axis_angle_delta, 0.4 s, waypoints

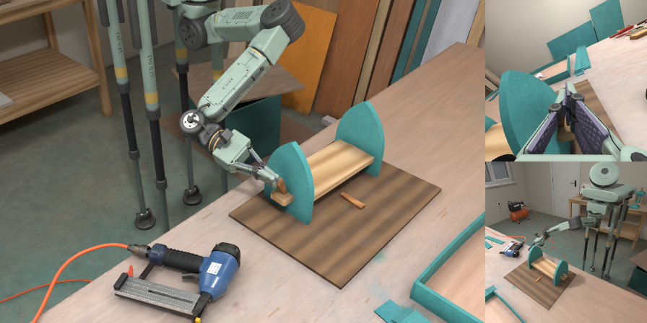R 831 -223 136, 96 21 -17, 12 -90 -42, 0. Base. Camera 1542 -860 884, -64 49 -59, 62 79 0

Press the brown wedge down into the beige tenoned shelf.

position: -0.1 1.5 0.4; rotation: 0.35 -0.43 0.84 0.2; gripper: 0.0
base: 0.0 0.0 0.0
